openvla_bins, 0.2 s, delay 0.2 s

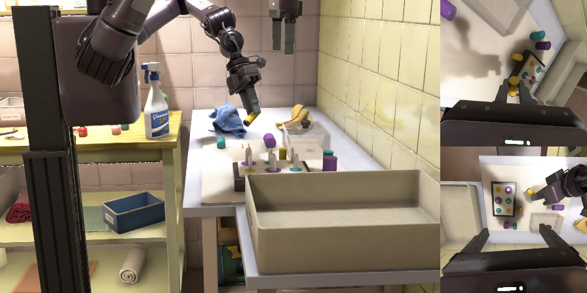R 159 -252 1229, 2 96 28, -13 -28 95, 110. L 95 -99 1368, 30 94 -14, 44 -26 -86, 21. Base. Camera 457, -2 -96 -28

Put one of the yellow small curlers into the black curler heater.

128 128 128 128 128 128 255 126 133 116 135 154 114 31 128 128 128
